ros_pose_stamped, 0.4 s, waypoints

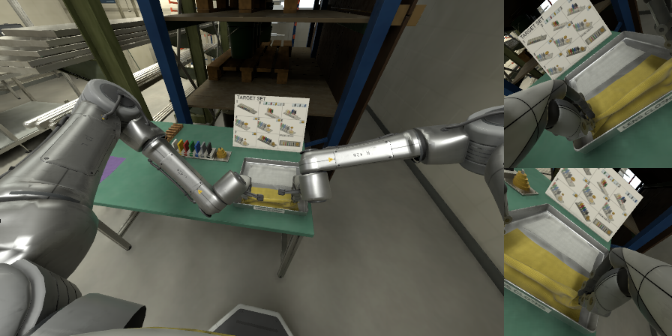R 566 -85 76, 2 0 -100, 100 2 2, 0, tips 17 39 134, 24 47 133, 8 50 134, -11 47 60. L 543 114 59, 2 0 -100, -100 -2 -2, 0, tips 19 -53 132, 25 -68 134, 7 -64 134, -11 -46 60. Base. Head 10 44. Camera 137 15 637, 70 13 -70, 18 -98 0
right_pose: {position: {x: 0.5662, y: -0.0853, z: 0.0757}, orientation: {x: 0.700, y: 0.715, z: 0.006, w: 0.009}}
right_gripper: {position: 0.0000}
right_thumb: {thumb_x: 0.0166, thumb_y: 0.0386, thumb_z: 0.1337}
right_index: {index_x: 0.0235, index_y: 0.0475, index_z: 0.1333}
right_middle: {middle_x: 0.0080, middle_y: 0.0499, middle_z: 0.1343}
right_ring: {ring_x: -0.0109, ring_y: 0.0466, ring_z: 0.0605}
left_pose: {position: {x: 0.5430, y: 0.1142, z: 0.0592}, orientation: {x: -0.715, y: 0.700, z: -0.006, w: 0.006}}
left_gripper: {position: 0.0000}
left_thumb: {thumb_x: 0.0191, thumb_y: -0.0528, thumb_z: 0.1315}
left_index: {index_x: 0.0249, index_y: -0.0683, index_z: 0.1343}
left_middle: {middle_x: 0.0070, middle_y: -0.0644, middle_z: 0.1340}
left_ring: {ring_x: -0.0107, ring_y: -0.0463, ring_z: 0.0604}
base: {forward: 0.0000, left: 0.0000, turn_left: 0.000}
head: {pan: 0.176, tilt: 0.768}

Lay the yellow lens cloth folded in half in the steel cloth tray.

right_pose: {position: {x: 0.6050, y: -0.0851, z: 0.0523}, orientation: {x: 0.699, y: 0.714, z: 0.025, w: 0.023}}
right_thumb: {thumb_x: 0.0184, thumb_y: 0.0573, thumb_z: 0.1269}
right_index: {index_x: 0.0221, index_y: 0.0420, index_z: 0.1310}
right_middle: {middle_x: 0.0057, middle_y: 0.0425, middle_z: 0.1304}
right_ring: {ring_x: -0.0109, ring_y: 0.0460, ring_z: 0.0606}
left_pose: {position: {x: 0.5765, y: 0.1150, z: 0.0405}, orientation: {x: -0.714, y: 0.699, z: -0.024, w: 0.025}}
left_thumb: {thumb_x: 0.0191, thumb_y: -0.0635, thumb_z: 0.1274}
left_index: {index_x: 0.0241, index_y: -0.0611, index_z: 0.1322}
left_middle: {middle_x: 0.0066, middle_y: -0.0584, middle_z: 0.1310}
left_ring: {ring_x: -0.0107, ring_y: -0.0463, ring_z: 0.0603}
base: {forward: 0.0001, left: -0.0001, turn_left: 0.000}
head: {pan: 0.176, tilt: 0.771}
